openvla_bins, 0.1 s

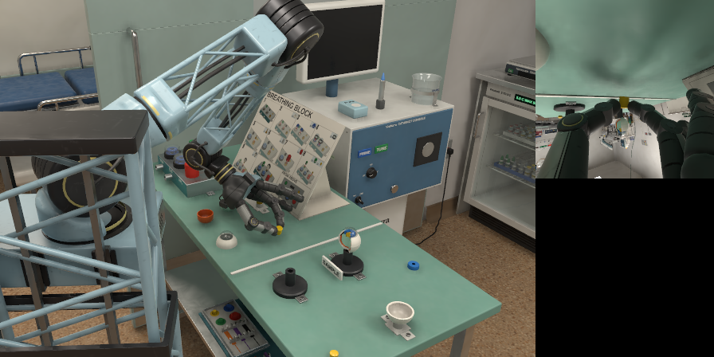R 19 124 1415, 70 71 0, 52 -51 68, 11, tips 0 -19 175, 30 106 171, 0 15 178, -30 106 171. Base. Camera 790, 0 -89 -45

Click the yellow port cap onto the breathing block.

129 131 130 128 128 128 0 128 128 128 128 128 128 128 128 128 128 128 128 128 128 128
